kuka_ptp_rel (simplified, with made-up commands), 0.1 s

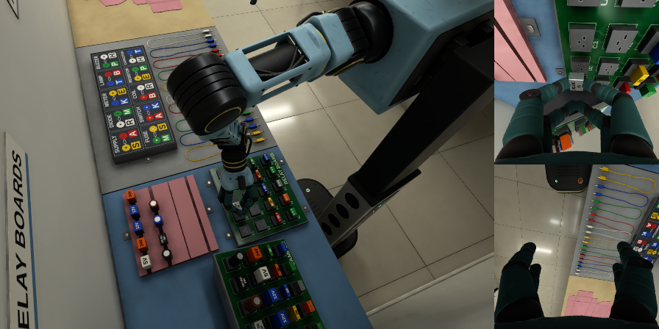R joints 96 -2 -84 69 94 -98 -18, 460 83 1183, 0 0 -100, 0 100 0, 112, tips 19 -66 131, 19 66 131, -19 66 131, -19 -66 131. L joints 27 100 -101 126 -123 57 -60, 35 431 881, -48 14 -86, -21 -98 -4, 13, tips 18 14 129, 19 -15 131, -19 -5 127, -19 4 127. Torso joints 841. Base. Camera -223 670 1684, 39 -36 -85, -55 -83 10

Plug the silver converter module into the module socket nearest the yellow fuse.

R: PTP_REL {A1 -0.01, A2 0.08, A3 0.01, A4 0.12, A5 0.00, A6 0.01, A7 0.04}
L: PTP_REL {A1 -0.17, A2 -0.34, A3 -0.10, A4 -0.11, A5 -0.32, A6 -0.10, A7 0.43}
L: GRIP(0.0)
L: SET_thumb({thumb_x 0.0, thumb_y -2.9, thumb_z -2.9})
L: SET_index({index_x 0.0, index_y 3.0, index_z -6.0})
L: SET_middle({middle_x 0.0, middle_y 3.0, middle_z -5.0})
L: SET_ring({ring_x 0.0, ring_y -2.9, ring_z -5.9})
